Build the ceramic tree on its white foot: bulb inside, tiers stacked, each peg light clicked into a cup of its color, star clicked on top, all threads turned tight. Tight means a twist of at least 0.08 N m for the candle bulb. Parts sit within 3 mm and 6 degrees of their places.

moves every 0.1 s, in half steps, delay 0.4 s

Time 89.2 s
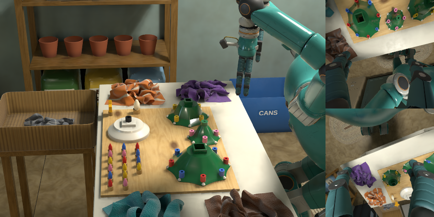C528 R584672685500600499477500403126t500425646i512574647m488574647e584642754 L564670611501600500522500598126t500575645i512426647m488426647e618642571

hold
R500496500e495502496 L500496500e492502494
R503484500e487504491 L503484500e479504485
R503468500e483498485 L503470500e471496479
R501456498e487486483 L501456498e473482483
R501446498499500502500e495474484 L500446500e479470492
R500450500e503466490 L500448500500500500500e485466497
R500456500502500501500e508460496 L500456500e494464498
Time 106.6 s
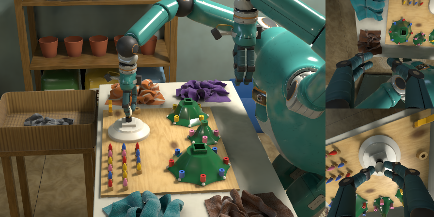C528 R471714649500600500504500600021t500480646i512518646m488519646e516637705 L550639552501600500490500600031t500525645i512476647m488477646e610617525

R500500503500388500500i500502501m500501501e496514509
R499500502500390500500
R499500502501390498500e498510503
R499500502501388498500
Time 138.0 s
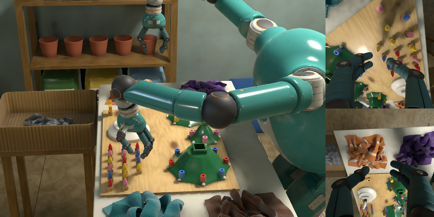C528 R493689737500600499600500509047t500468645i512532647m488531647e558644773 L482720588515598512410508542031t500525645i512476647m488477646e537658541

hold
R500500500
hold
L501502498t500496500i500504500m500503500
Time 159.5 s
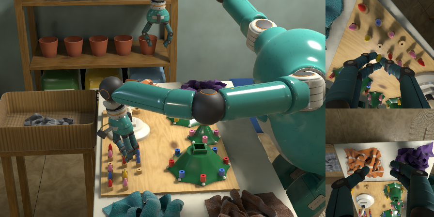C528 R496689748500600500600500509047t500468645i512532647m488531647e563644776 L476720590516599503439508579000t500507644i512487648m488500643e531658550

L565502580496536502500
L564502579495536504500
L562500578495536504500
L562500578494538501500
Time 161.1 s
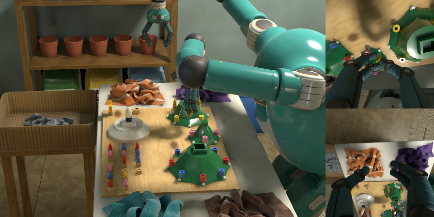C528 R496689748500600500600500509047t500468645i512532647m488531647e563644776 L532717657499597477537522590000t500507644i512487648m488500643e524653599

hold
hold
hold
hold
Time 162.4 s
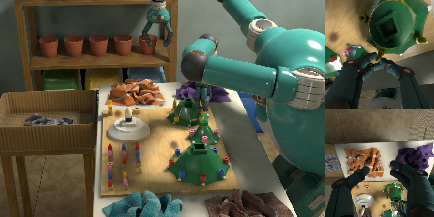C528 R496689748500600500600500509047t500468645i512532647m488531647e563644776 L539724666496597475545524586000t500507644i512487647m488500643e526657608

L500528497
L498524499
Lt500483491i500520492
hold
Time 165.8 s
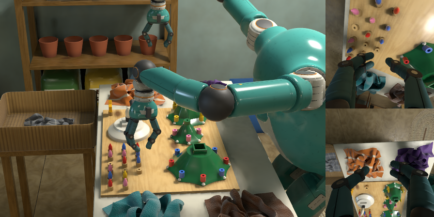C528 R496689748500600500600500509047t500468645i512532647m488531647e563643776 L481716584497598481592510538025t500522645i512479647m488480647e536655543

L489532487499504502500
L498518499
hold
hold
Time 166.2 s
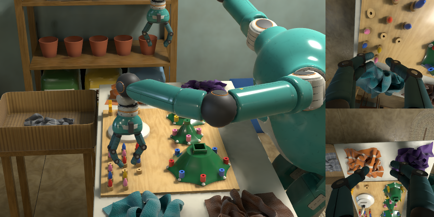C528 R495689748500600500600500509047t500468645i512532647m488531647e563643776 L473723573497598481595508531025t500522645i512479647m488480647e537658542

hold
hold
L502516504t500495500i500506500m500505500
L502532507
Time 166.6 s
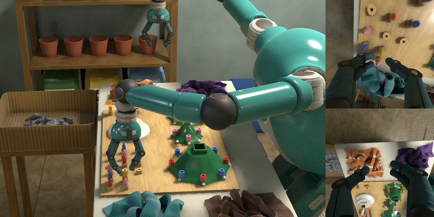C528 R496689748500600500600500509047t500468645i512532647m488531647e563643776 L473724573496598481595509530025t500522645i512479647m488480647e537659541

L502534504t500495500i500506500m500506500
L500522500t500495500i500506500m500506500
L500510500t500495500i500506500m500506500
Lt500495500i500506500m500506500
Lt500495500i500506500m500506500
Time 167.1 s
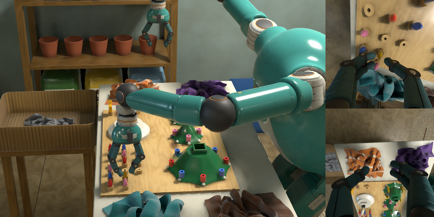C528 R496689748500600500600500509047t500468645i512532647m488531647e563643776 L474729574497598481595509530016t500517645i512484647m488484647e536662542

Lt500500499i500501499m500506500
Lt500501500m500506500
L500498500t500492497i500508497m500505498
L500488500t500484494i500514495m500509495
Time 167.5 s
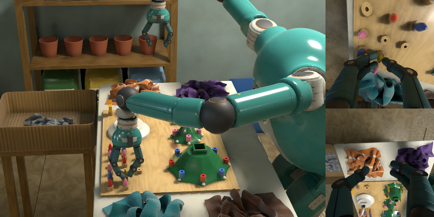C528 R496689748500600500600500509047t500468645i512532647m488531647e563643776 L474730574496598481595509530006t500513646i512489648m488490647e536662542

L500472503500502500500t500479489i500518492m500512492
L508450516503508500500t500482490i500519491
L518436536504514501500t500484491i500521490m500508496
L530450564503518502500t500485493i500522490m500506497
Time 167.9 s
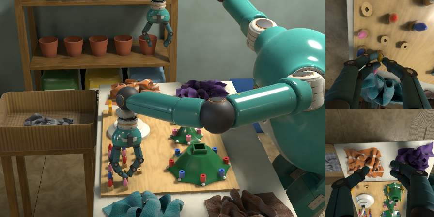C528 R496689748500600500600500509047t500468645i512532647m488531647e563643776 L474730574496598481595509530000t500510645i512489647m488497645e536662542

L539472585503522502500
L544490596504524501500
L544498599506524502500e485494524
L546502600505526504500e482492531
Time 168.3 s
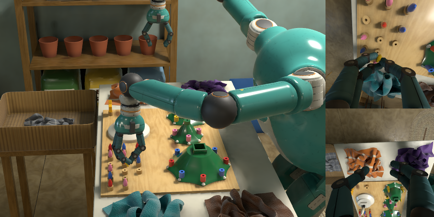C528 R496689748500600500600500509047t500468645i512532647m488531647e563643776 L477719582494598483597510522000t500508644i512488648m488501643e537657541

L546500600504528505500
L544498599504528505500
L545502597505526504500
L544500599504526505500
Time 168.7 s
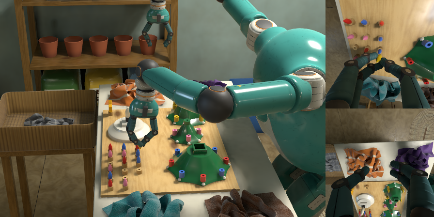C528 R496689748500600500600500509047t500468645i512532647m488531647e563644776 L488717605488599489599512501000t500508644i512488648m488501643e534655547

L544500599504528505500
L545502597504528505500
L545502597502526507500
L544500599501524506500
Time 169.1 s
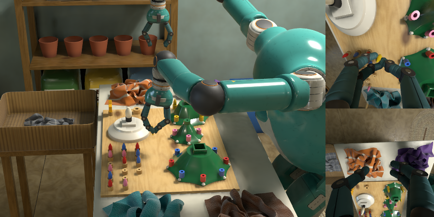C528 R496689748500600500600500509047t500468645i512532647m488531647e563644776 L496717624483598493598516484000t500508644i512488648m488501643e529656556

L544500599501522506500
L542500592502520504500i500523489
L537502582502518504500
L526506556502512504500
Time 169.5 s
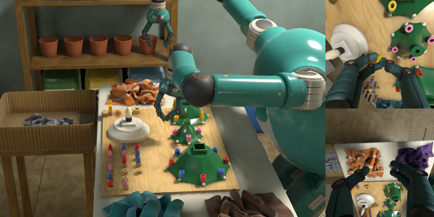C528 R496689748500600500600500509047t500468645i512532647m488531647e563644776 L506717645478598498592520466000t500508644i512488648m488501643e524656571

L514510528
L505508511
hold
L498500499
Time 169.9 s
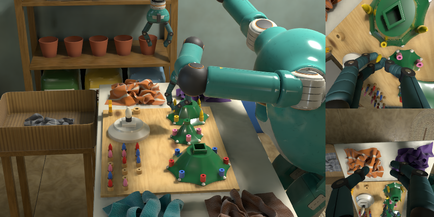C528 R496689748500600500600500509047t500468645i512532647m488531647e563644776 L514718662475597502586523455000t500508644i512488648m488501643e523656586

hold
hold
hold
L503510500502500501500t500486493
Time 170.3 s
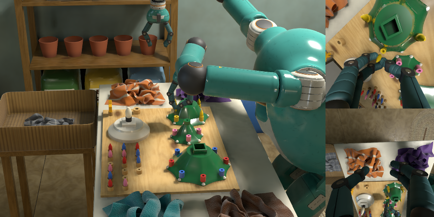C528 R496689748500600500600500509047t500468645i512532647m488531647e563644776 L514719663475597503586524454000t500508644i512488648m488501643e523657587

L505520496503500502500
L505522496
L501520498503500500500
L500520500
L500518500500500500500
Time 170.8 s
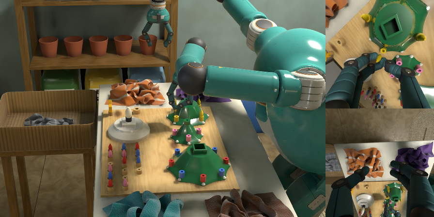C528 R496689748500600500600500509047t500468645i512532647m488531647e563644776 L515720663474597504586524455000t500508644i512488648m488501643e523658586

L500518500
L500520500
L498526499t500486494i500524488
L500532497
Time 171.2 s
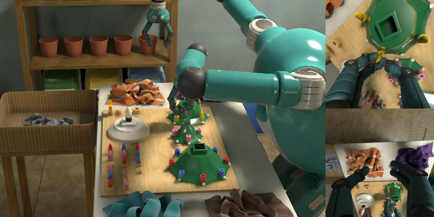C528 R496689748500600500600500509047t500468645i512532647m488531647e563644776 L515725663474596505586525455000t500508644i512488648m488501643e523661586

L500526497
L500522497t500484492i500520492
hold
hold
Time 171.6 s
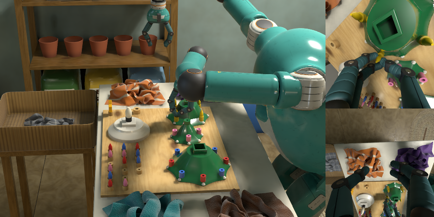C528 R496689748500600500600500509047t500468645i512532647m488531647e563644776 L515727663474596505585526455000t500507644i512488647m488501643e522662586

L498514499t500493497i500511497m500503499
L497508500t500501501i500501500m500501500
L497502500t500502501i500499500m500499500
L499496502t500503500i500498499m500498499
L500484500t500504500i500497499m500496500
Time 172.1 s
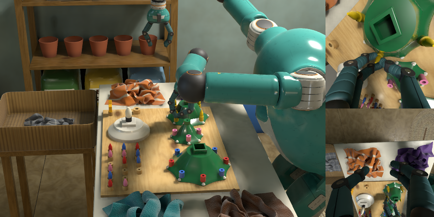C528 R496689748500600500600500509047t500468645i512532647m488531647e563644776 L516728663474596506585526455000t500506643i512487648m488500643e522663586

L498470496t500509500i500494499m500488501
L487458481498498499500t500514501i500492499m500484503
L471454462497494498500t500510501i500495499m500485503
L453468439496490495500m500489502e506474448
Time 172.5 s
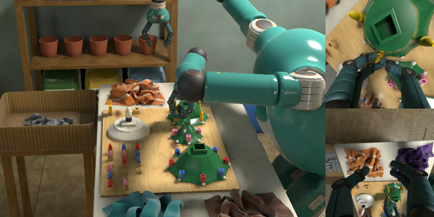C528 R495689748500600500600500509047t500468645i512532647m488531647e563644776 L515725663474596505586525455003t500511644i512484647m488498643e522662586

L441484422496486495500t500501501i500501500
L435496413495484494500i500501500m500496501
L435500413495484494500
L435500413495484494500
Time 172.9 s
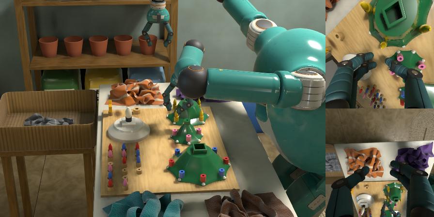C528 R496689748500600500600500509047t500468645i512532647m488531647e563644776 L510718656476597502588523458024t500522645i512478646m488483646e523656579

L435500413493484492500
L435500413492484494500
L436500414494484495500
L436502414494484495500
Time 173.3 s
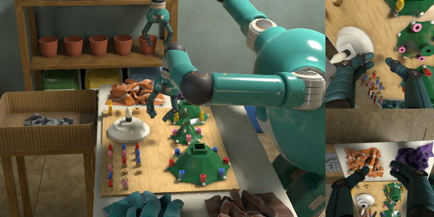C528 R496689748500600500600500509047t500468645i512532647m488531647e563644776 L494717634481598495594517469025t500522646i512479646m488479647e526656566

L436504414494486495500
L441514422492488497500
L449524433494490498500
L468530459496494499500
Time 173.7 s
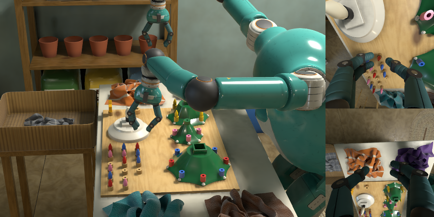C528 R496689748500600500600500509047t500468645i512532647m488531647e563644776 L480718616487598489597511480025t500522646i512479647m488479647e528656559

L486528482
L497520498499498502500
hold
L502500501500500500500
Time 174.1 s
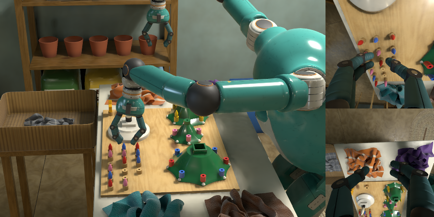C528 R496689748500600500600500509047t500468645i512532647m488531647e563644776 L471722604489598485599509486025t500522646i512479647m488479647e528659558

hold
hold
hold
L498516499t500495500i500505500m500505500
L498532499
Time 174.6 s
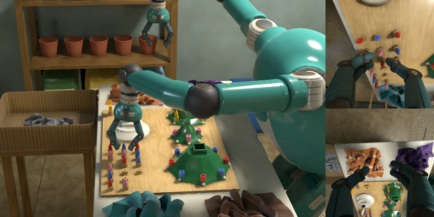C528 R496689748500600500600500509047t500468645i512532647m488531647e563644776 L471724604489598484599509486025t500522646i512479647m488479647e528660558

L498534499t500495500m500505500
L498522499t500495500i500505500m500505500
L500510500t500495500i500505500m500505500
Lt500495500i500505500m500505500
Lt500495500i500505500m500505500
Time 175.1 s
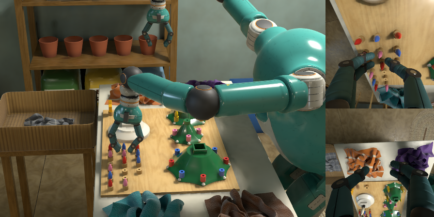C528 R496689748500600500600500509047t500468645i512532647m488531647e563644776 L471728604489598484599509486018t500518646i512483647m488483647e528663558

Lt500495500i500505500m500505500
Lt500500499i500500499m500505500
L500498500t500501500m500505500
L500488500t500495498i500505498m500502499
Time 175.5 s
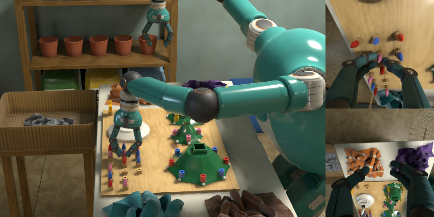C528 R496689748500600500600500509047t500468645i512532647m488531647e563644776 L471730604489598484599509486007t500512646i512488647m488489647e528663558

L502474501500502500500t500487495i500511497m500507497
L512452507503512500500t500480491i500516495m500511494
L525438513506522499500t500480490i500518493m500512494
L546448526506530499500t500483491i500521491
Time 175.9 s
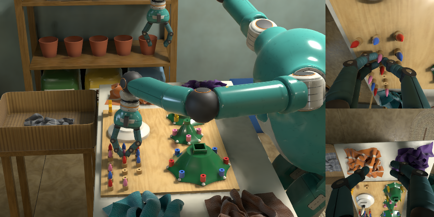C528 R496689748500600500600500509047t500468645i512532647m488531647e563644776 L471730604489598484599509486005t500512646i512487646m488493647e528663558

L563468536506534499500i500522490
L569486541507534498500e513488475
L568496542508536499500e510488483
L567500541507536500500e508496486
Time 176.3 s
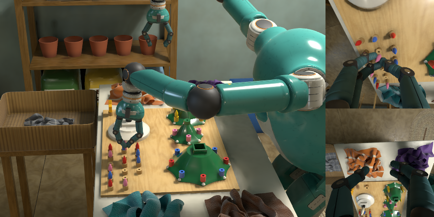C528 R496689748500600500600500509047t500468645i512532647m488531647e563644776 L476719607487599489596509472000t500506644i512486648m488499644e530657554

L565500540506536502500
L566502538506536502500
L565500540506536502500
L565502540506536502500
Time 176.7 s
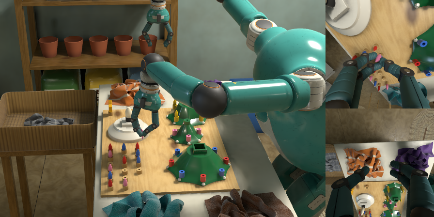C528 R496689748500600500600500509047t500468645i512532647m488531647e563643776 L491717616485599498585511449000t500506644i512486648m488500643e532655550

L565502540505534504500
L569502541506534505500t500485492i500523489
L573500543506536505500
L571500545505534506500e491496519
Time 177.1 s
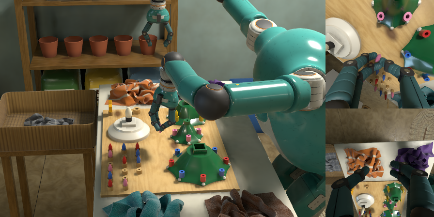C528 R496689748500600500600500509047t500468645i512532647m488531647e563644776 L503717623484599505571515431000t500506644i512486648m488500643e533656548

L568502542504528505500
L548506530502518504500
L524510515
L509508504
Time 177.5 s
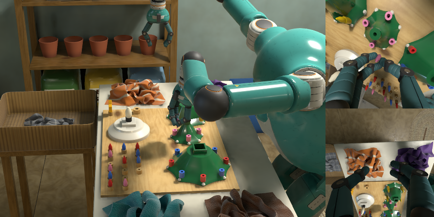C528 R496689748500600500600500509047t500468645i512532647m488531647e563644776 L518717632482597514550521416000t500507644i512487648m488500643e532657550

L502504501501500498500i500521490
Li500523489
hold
hold
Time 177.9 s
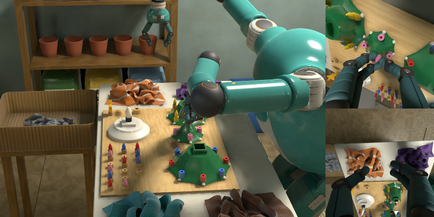C528 R496689748500600500600500509047t500468645i512532647m488531647e563644776 L527718638481597517539523411000t500507644i512487647m488500643e530657553

hold
hold
L498502499
hold
hold
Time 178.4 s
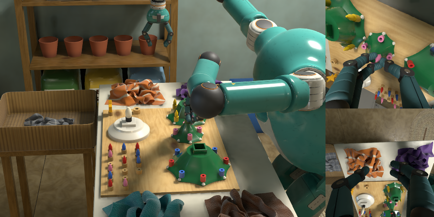C528 R496689748500600500600500509047t500468645i512532647m488531647e563644776 L527718638482597517539523411000t500507644i512487647m488500643e530657553

hold
Lt500485493
hold
L499494502500498500500
L499482502500496500500
L483470503500492500500
L458464507500488500500
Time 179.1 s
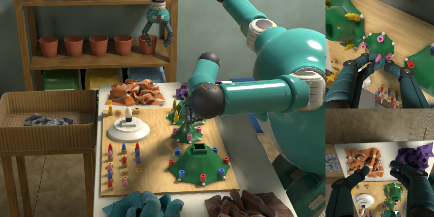C528 R496689748500600500600500509047t500468645i512532647m488531647e563644776 L527719638482597517540523411000t500507645i512487647m488500643e530657553

L441480509500486500500
L439512510500484500500
L451534506500486500500
L476534502
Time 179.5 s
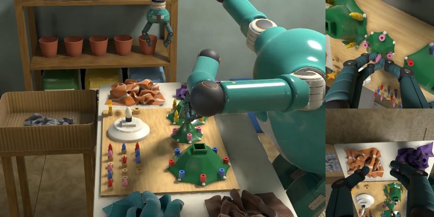C528 R496689748500600500600500509047t500468645i512532647m488531647e563644776 L524714638481597516544523413000t500507645i512487647m488500643e530655554

L494522501
L500510500
hold
L500500500
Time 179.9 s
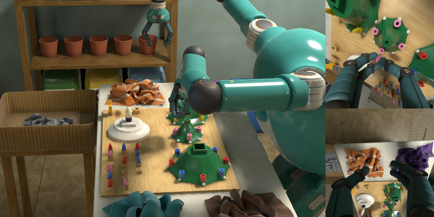C528 R495689748500600500600500509047t500468645i512532647m488531647e563644776 L513718640480597514552523418000t500507645i512487647m488500643e529658557

hold
hold
hold
Lt500486493i500524488
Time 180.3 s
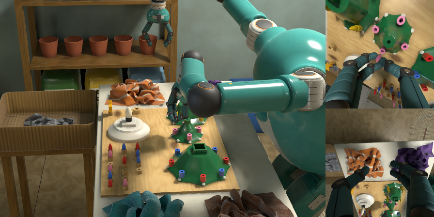C528 R496689748500600500600500509047t500468645i512532647m488531647e563644776 L513719640480597515552523418000t500507645i512487647m488500643e529659557

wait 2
L501508498
L500518497500500497500
L500522497
L500520500
L502520501
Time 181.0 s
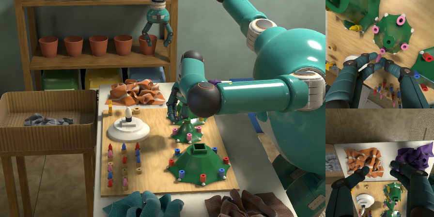C528 R496689748500600500600500509047t500468645i512532647m488531647e563644776 L513719640479597515552523418000t500507645i512487647m488500643e529659556

L500518500
L500516500
L500520500e500504497
L500526500
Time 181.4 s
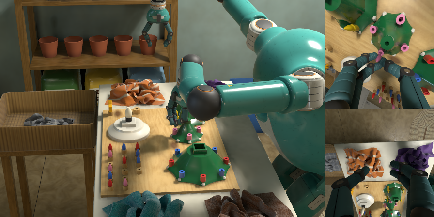C528 R496689748500600500600500509047t500468645i512532647m488531647e563644776 L513723640481597514552522418000t500507645i512487647m488500643e528662556

L500528500
L501522498
L501522498t500482491i500519493
hold
